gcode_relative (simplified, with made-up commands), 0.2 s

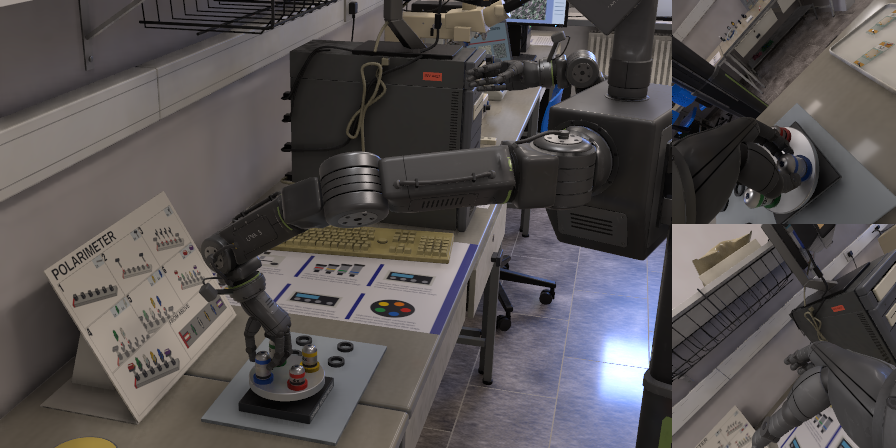R 443 -272 471, 48 86 -15, 87 -49 -6, 81, tips 13 -10 103, 18 89 104, 3 90 105, -11 90 102, -24 88 86. L 488 412 99, 18 5 -98, 94 28 18, 21, tips 13 -22 105, 21 -56 105, 6 -56 105, -8 -36 47, -18 -35 43. Base. Camera -402 1450 871, 54 -76 -36, -81 -58 0

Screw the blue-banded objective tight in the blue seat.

T2 G91 G1 X-0.3 Y0.8 Z-0.3 A-0.1 B-0.3 C15.3 S22.9
T2 M100 (thumb) 0.4 1.0 0.2
T2 M100 (index) -0.7 -2.7 0.5
T2 M100 (middle) 0.0 -1.3 0.2
